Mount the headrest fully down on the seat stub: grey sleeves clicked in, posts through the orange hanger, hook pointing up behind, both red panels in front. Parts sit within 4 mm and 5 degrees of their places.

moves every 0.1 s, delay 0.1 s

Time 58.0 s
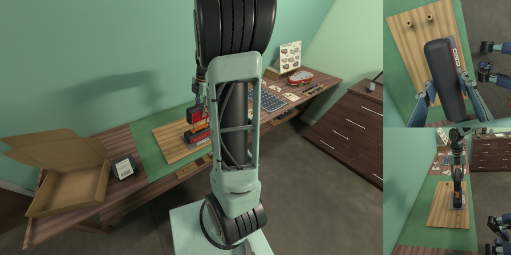C547 R511615386500600499550500414046e511510305

R500501500
hold
hold
R500505500
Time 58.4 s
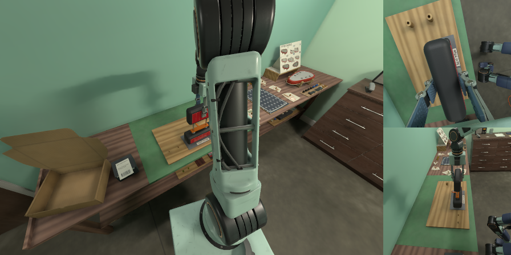C547 R511615386500600500550500414046e511510306

R500511501
R500519501500500500500
R500525501
R500526501
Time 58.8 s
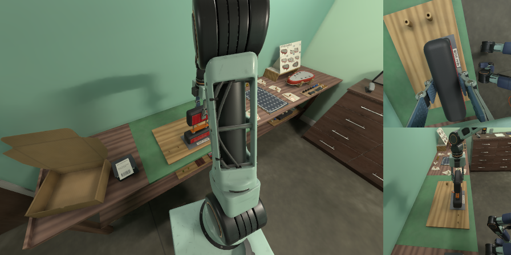C547 R511621386500600499550499414046e510512308

R500524501
R500522501
R500518501
R500515500
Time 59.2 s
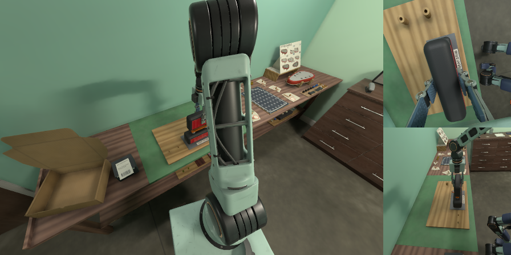C547 R511628386500600499550499414046e510514311

R500499500500500500500
hold
hold
hold
hold
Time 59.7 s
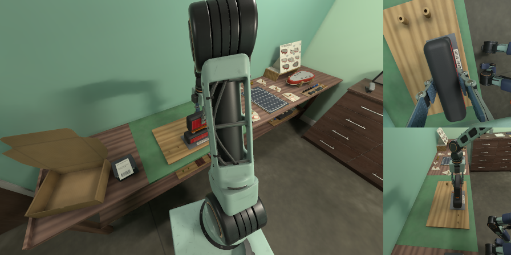C547 R510628386501600499550499414046e509514311

R500500500500500500527
hold
hold
hold
hold
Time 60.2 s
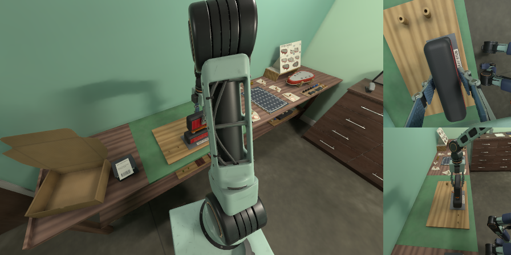C547 R510628386501600499550499414070e509514311

hold
R500499500
R500492500
R500482500
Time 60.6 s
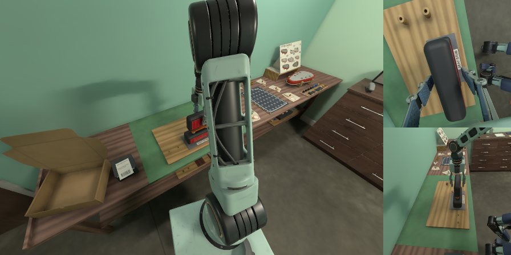C547 R511627386501600499550499414073e510513310

R500468500
R500458501
R500455500
R500459500
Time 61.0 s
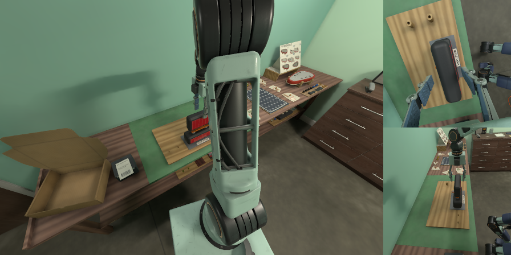C547 R510610386500600500550499414073e511510304

R500469500
R500482500
hold
R501499500
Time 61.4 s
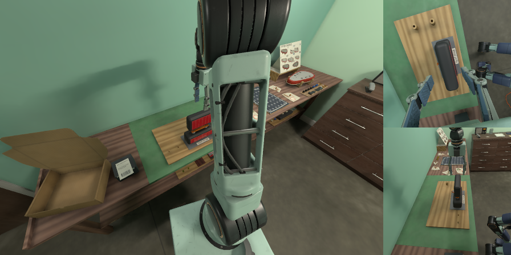C547 R510601386500600499550499414073e512508302

hold
R500500500
hold
hold
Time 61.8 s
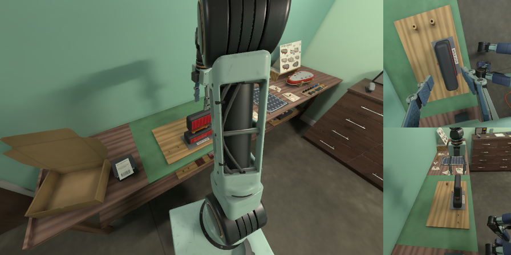C547 R510601386500600499550499414073e512509302

hold
hold
hold
hold
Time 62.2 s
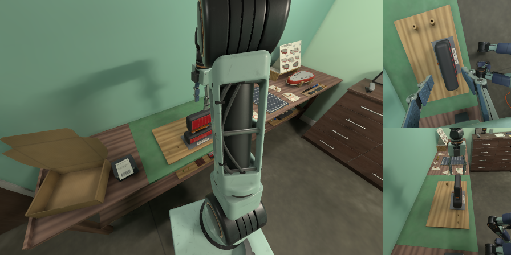C547 R510601386500600499550499414073e512509302

hold
hold
hold
hold
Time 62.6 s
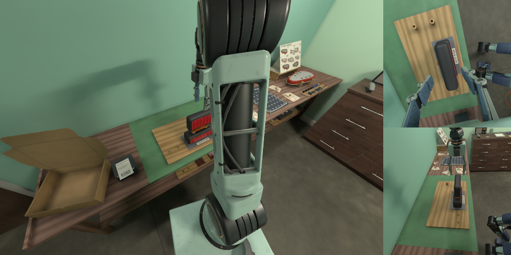C547 R510601386500600499550499414073e512509302

done
